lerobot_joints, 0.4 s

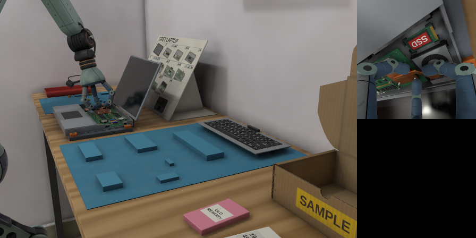R joints -20 14 124 -36 33 24, 379 75 23, 15 -23 -96, 89 46 3, 25, tips 0 -21 132, 16 10 131, -18 11 133. Torso joints 211. Base. Camera 99 -1183 345, 41 87 -28, 90 -43 -2
{"j1.pos": -20.0, "j2.pos": 14.3, "j3.pos": 124.4, "j4.pos": -36.3, "j5.pos": 33.3, "j6.pos": 23.7, "grip.pos": 18, "thumb_x.pos": 0.0, "thumb_y.pos": -21.3, "thumb_z.pos": 132.2, "index_x.pos": 16.1, "index_y.pos": 9.7, "index_z.pos": 130.6, "middle_x.pos": -18.4, "middle_y.pos": 11.1, "middle_z.pos": 132.9, "t1.pos": 210.5, "forward.pos": 0.0, "left.pos": 0.0, "turn_left.pos": 0.0}

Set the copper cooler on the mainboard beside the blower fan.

{"j1.pos": -20.0, "j2.pos": 14.3, "j3.pos": 124.3, "j4.pos": -36.3, "j5.pos": 33.4, "j6.pos": 23.6, "grip.pos": 23, "thumb_x.pos": 0.0, "thumb_y.pos": -22.2, "thumb_z.pos": 132.4, "index_x.pos": 25.2, "index_y.pos": 14.7, "index_z.pos": 133.2, "middle_x.pos": -19.0, "middle_y.pos": 11.0, "middle_z.pos": 132.1, "t1.pos": 210.4, "forward.pos": 0.1, "left.pos": -0.1, "turn_left.pos": 0.0}
